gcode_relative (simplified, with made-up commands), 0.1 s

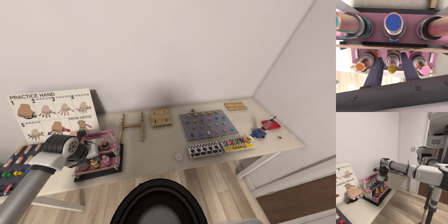R 527 301 83, 19 6 -98, 31 -95 0, 35. Base. Head -10 45. Camera 250 -14 629, 70 -12 -71, -17 -98 0

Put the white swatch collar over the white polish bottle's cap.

G91 G1 X0.0 Y0.1 Z6.0
